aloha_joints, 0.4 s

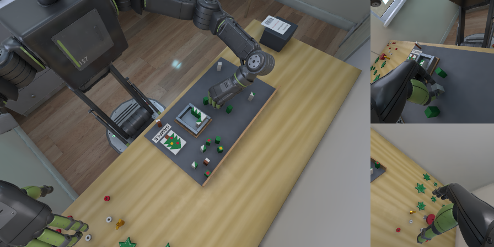R joints 90 65 -52 105 -104 97 -145, 479 -335 274, 0 0 -100, 100 0 0, 96, tips 15 -12 123, 21 106 124, 4 106 125, -13 107 122, -28 104 102. L joints 77 32 -70 59 111 -100 -96, 519 190 52, 1 0 -100, 57 82 0, 4, tips 15 -33 125, 15 -60 126, 7 -43 74, -10 -40 65, -21 -39 59. Torso joints 375. Base. Camera 673 -151 672, -28 28 -92, 77 64 -4
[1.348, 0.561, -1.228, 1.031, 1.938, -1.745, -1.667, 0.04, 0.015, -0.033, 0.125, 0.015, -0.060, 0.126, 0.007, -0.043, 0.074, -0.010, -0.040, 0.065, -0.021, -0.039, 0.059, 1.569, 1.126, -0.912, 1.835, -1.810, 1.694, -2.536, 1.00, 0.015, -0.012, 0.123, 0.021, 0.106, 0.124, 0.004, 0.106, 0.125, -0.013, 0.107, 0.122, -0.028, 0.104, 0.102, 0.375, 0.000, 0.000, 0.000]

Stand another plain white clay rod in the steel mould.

[1.366, 0.594, -1.203, 1.096, 1.953, -1.724, -1.547, 0.00, 0.015, -0.039, 0.123, 0.016, -0.053, 0.124, 0.007, -0.043, 0.069, -0.010, -0.040, 0.061, -0.021, -0.039, 0.056, 1.569, 1.127, -0.912, 1.836, -1.810, 1.694, -2.535, 1.00, 0.015, -0.012, 0.123, 0.021, 0.106, 0.124, 0.004, 0.106, 0.125, -0.013, 0.107, 0.122, -0.028, 0.104, 0.102, 0.375, 0.000, 0.000, 0.000]
